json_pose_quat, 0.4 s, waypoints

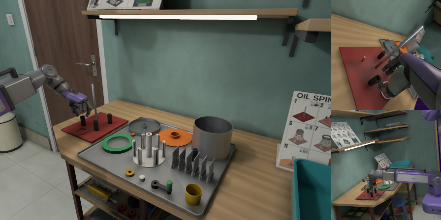R 670 90 81, 4 -2 -100, 63 -77 4, 32, tips 15 23 122, 24 71 123, 6 70 123, -8 30 70, -18 30 63. Base. Camera 193 -738 484, 75 53 -39, 59 -81 3
{"arm": {"position": [0.670, 0.090, 0.081], "rotation": [0.015, 0.941, 0.338, 0.014], "gripper": 0.032, "thumb": [0.015, 0.023, 0.122], "index": [0.024, 0.071, 0.123], "middle": [0.006, 0.070, 0.123], "ring": [-0.008, 0.030, 0.070], "little": [-0.018, 0.030, 0.063]}, "base": [0.000, 0.000, 0.000]}

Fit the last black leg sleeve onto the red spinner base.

{"arm": {"position": [0.662, -0.038, 0.104], "rotation": [0.033, 0.962, 0.270, 0.014], "gripper": 0.031, "thumb": [0.015, 0.024, 0.122], "index": [0.024, 0.072, 0.123], "middle": [0.006, 0.071, 0.122], "ring": [-0.009, 0.030, 0.077], "little": [-0.018, 0.032, 0.070]}}
